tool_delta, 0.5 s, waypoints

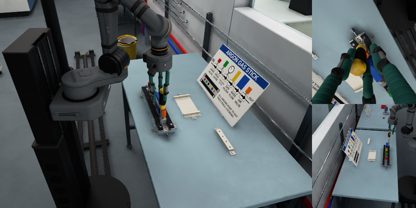R 16 623 912, 2 100 -1, -92 1 -40, 38. Base. Camera 846, 0 59 81, 100 0 0

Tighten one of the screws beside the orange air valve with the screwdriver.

R496501505499500588491 B500500500
